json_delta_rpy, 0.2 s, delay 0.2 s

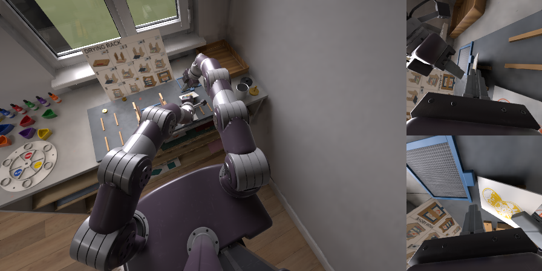R 679 -224 64, 27 42 -87, -96 0 -30, 0. L 591 -230 66, 78 -42 -45, -50 0 -87, 1. Base. Camera 2 -30 783, 42 -20 -89, -43 -90 0

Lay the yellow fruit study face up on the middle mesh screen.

{"right": {"position": {"x": -3.5, "y": -9.5, "z": 0.1}, "rotation": {"roll": 8.6, "pitch": -1.6, "yaw": -16.6}, "grip": 0.36}, "left": {"position": {"x": -37.8, "y": 7.7, "z": 22.6}, "grip": 0.00}}
